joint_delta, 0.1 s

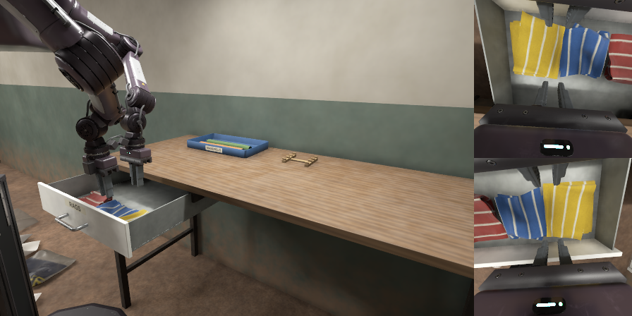R joints 43 11 -108 90 -57 -49 122, 221 21 850, 6 2 -100, 63 -77 3, 19. L joints 59 28 -116 93 -47 -27 9, 309 94 849, -2 -5 -100, -63 77 -2, 19. Torso joints 945. Base. Camera 374 -869 1202, 28 92 -28, 96 -29 0

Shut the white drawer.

R525522516551452511530505 L533499512528449512549505 B500500500
